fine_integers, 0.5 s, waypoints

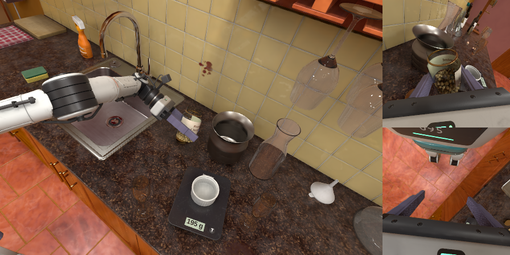R 300 54 304, 0 0 -100, 0 100 0, 128. L 598 550 115, 84 -31 -44, -6 -87 50, 70. Camera 565 48 677, 3 69 -73, 99 9 12
30032,5417,30360,-1,-31413,0,12800,59799,55043,11543,23108,2660,12859,6979

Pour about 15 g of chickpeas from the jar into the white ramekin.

30009,5397,30367,-1,-31414,-10,12800,62355,44185,11913,21569,2867,9967,6571
